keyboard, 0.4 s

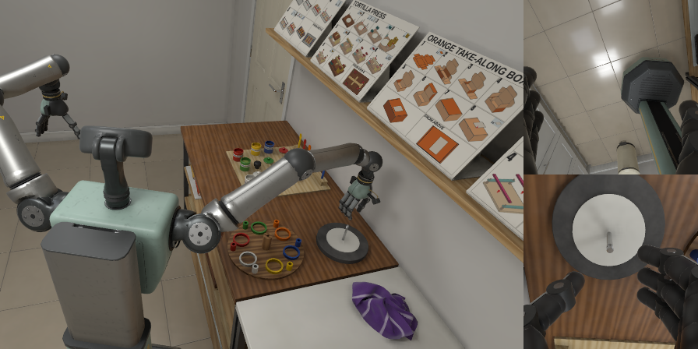R 473 916 1098, -2 100 -1, -86 -3 -50, 49, tips 0 -34 145, 23 33 147, 0 33 147, -23 33 146. L -691 785 1249, 0 100 0, 100 0 -9, 126, tips 0 76 145, 23 -74 147, 0 -74 147, -23 -74 147. Base. Camera 1104, 7 58 81, 99 -12 0

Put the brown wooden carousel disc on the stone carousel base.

R> a9 f2 s2 q1
